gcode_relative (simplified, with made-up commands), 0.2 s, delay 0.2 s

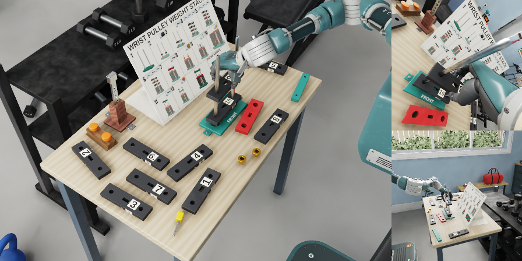R 577 -139 158, 6 -17 -98, 100 2 6, 40, tips 15 19 124, 24 74 125, 7 74 125, -10 43 56, -22 41 51. Base. Camera 53 785 1108, 38 -55 -75, -82 -57 0

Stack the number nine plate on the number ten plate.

G91 G1 X-0.8 Y0.0 Z-28.5 A0.0 B0.0 C0.0 S25.0
